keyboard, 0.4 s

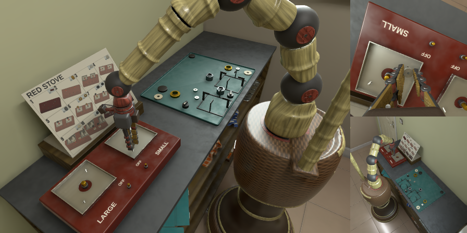R -183 691 610, 0 100 0, -12 0 -99, 22. Base. Camera 816, -1 67 74, 100 2 0

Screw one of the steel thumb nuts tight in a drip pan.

> d1 f1 w1 q1 x12
